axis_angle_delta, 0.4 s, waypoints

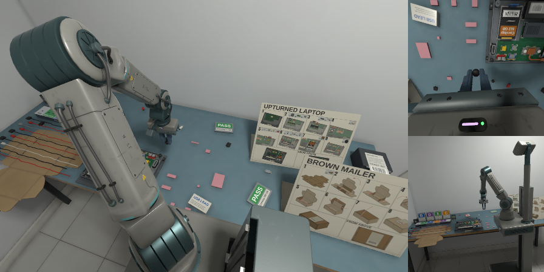R 236 -380 194, 0 -1 -100, 100 7 0, 16. Base. Head -74 49. Camera -55 74 814, 18 -64 -75, -96 -27 0

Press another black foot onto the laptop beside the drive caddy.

position: 2.8 6.8 0.0; rotation: 0.01 0.00 1.00 34.2; gripper: 0.0
base: 0.0 0.0 0.0
